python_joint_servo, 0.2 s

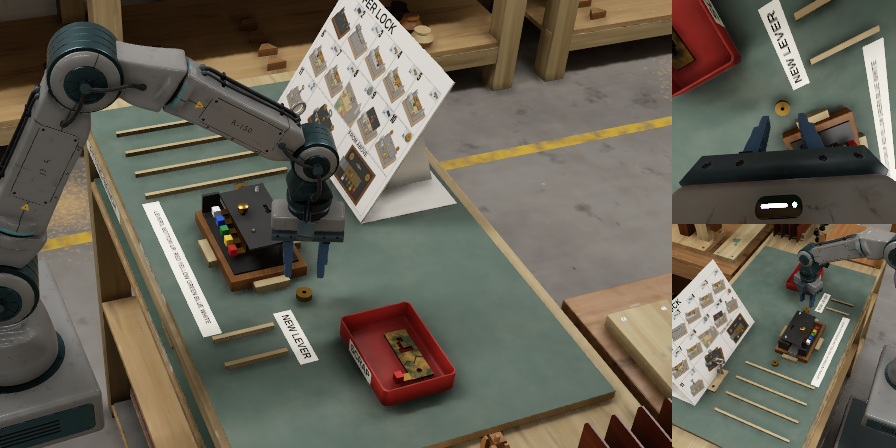R joints 12 18 -3 105 1 58 -82, 511 -112 956, -1 1 -100, -92 39 1, 40. Torso joints 437. Base. Camera -87 -1337 2104, 37 70 -61, 90 -43 6
arm.servo_j([0.208, 0.314, -0.046, 1.831, 0.024, 1.008, -1.435])
arm.gripper.move(0.040)
torso.move(0.437)
base.move(0.000, 0.000, 0.000)

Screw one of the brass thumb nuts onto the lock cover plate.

arm.servo_j([0.213, 0.339, -0.046, 1.859, 0.024, 0.950, -1.443])
